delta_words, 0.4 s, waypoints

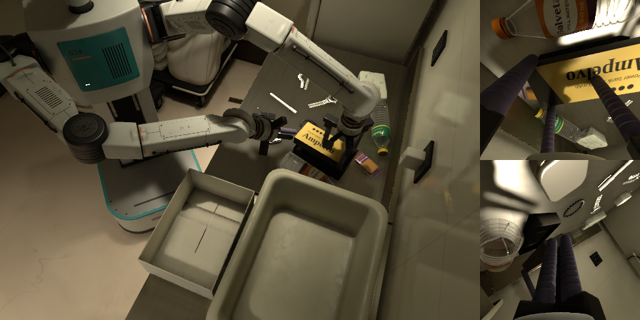R 170 917 698, 75 57 33, -49 14 86, 9. L 317 909 619, 1 100 0, -78 1 62, 95. Camera 1001, 0 84 54, 100 0 0

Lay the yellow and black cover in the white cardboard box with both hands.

R right 2 up 11 near 2 tipaway 0 close 2 L left 2 up 8 away 2 ccw 1 close 6
